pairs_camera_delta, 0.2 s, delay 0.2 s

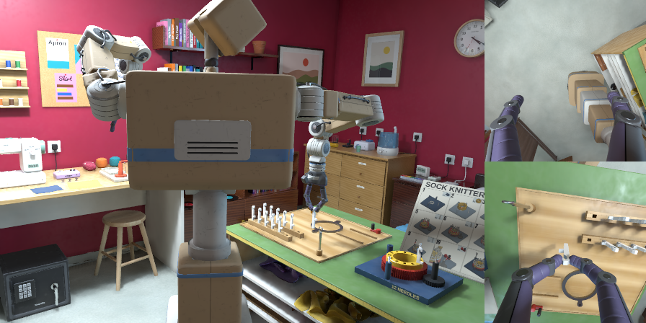R 279 178 1534, -3 98 19, -67 -16 73, 7, tips 0 -12 146, 0 12 146. L -421 -125 1527, -3 98 18, 99 0 12, 126, tips 0 75 146, 0 -74 147. Base. Camera 1380, 2 -98 -19

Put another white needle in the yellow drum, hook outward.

R: position x=+85 y=+7 z=-82 rotation rx=-0.3 ry=-7.3 rz=-1.6 grip=-7 thumb thumb_x=+0 thumb_y=+12 thumb_z=-6 index index_x=+0 index_y=-19 index_z=-9 | L: position x=+1 y=+0 z=+0 rotation rx=+0.1 ry=+0.0 rz=+0.0 | base forward=+0 left=+0 turn_left=+0.0
